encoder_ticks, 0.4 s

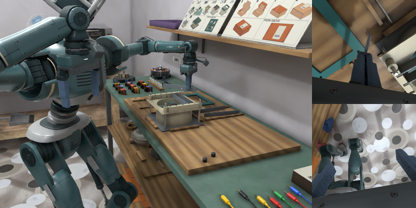R joints 113 68 -75 126 -60 113 -114, 299 -268 1099, 0 0 -100, 0 -100 0, 110. L joints 85 95 -80 109 -88 95 10, 339 488 946, 0 0 -100, -6 -100 0, 2. Torso joints 350. Base. Camera 814 -831 1333, -43 84 -33, 89 45 1
3335,2823,1192,3485,1368,3330,746,110,3020,3128,1133,3284,1044,3125,2167,2,350,0,0,2048

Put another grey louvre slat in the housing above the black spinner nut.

3335,2823,1192,3485,1368,3330,746,110,3049,3026,1203,3352,1095,3215,2186,0,350,0,0,2048
